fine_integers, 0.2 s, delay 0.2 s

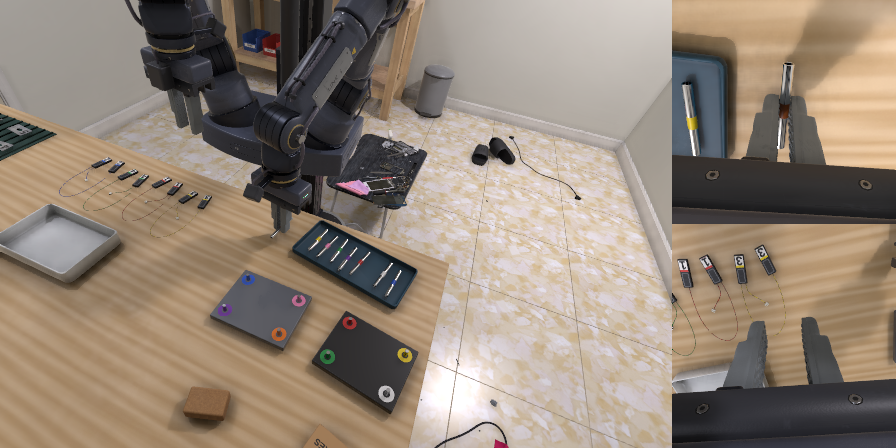R 479 19 217, 0 0 -100, 23 97 0, 26. L 480 199 30, 0 0 -100, -22 -97 0, 7. Camera 967 420 548, -71 -15 -69, -30 95 10
47896,1893,21699,-3594,-31183,27,2608,48004,19878,3033,31204,-3552,21,735

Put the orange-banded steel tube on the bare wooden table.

47883,1890,21708,-3595,-31182,32,2608,48052,19880,1252,31207,-3567,-5,2435
